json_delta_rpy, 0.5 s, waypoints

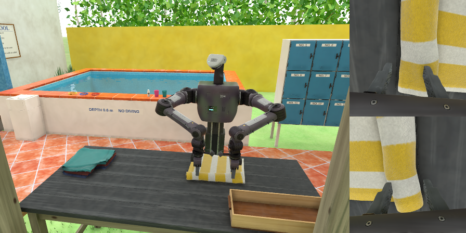R 452 -109 69, -10 0 -99, 99 0 -10, 52. L 451 110 70, -10 0 -100, -100 0 10, 52. Base. Camera 1750 -44 898, -93 -15 -34, -16 99 -1

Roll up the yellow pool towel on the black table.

{"right": {"position": {"x": 5.6, "y": -0.5, "z": -0.4}, "rotation": {"roll": 0.1, "pitch": 2.3, "yaw": 0.0}}, "left": {"position": {"x": 5.9, "y": 0.4, "z": -0.7}, "rotation": {"roll": 0.0, "pitch": 2.6, "yaw": 0.0}}, "base": {"forward": 0.1, "left": 0.0, "turn_left": 0.0}}
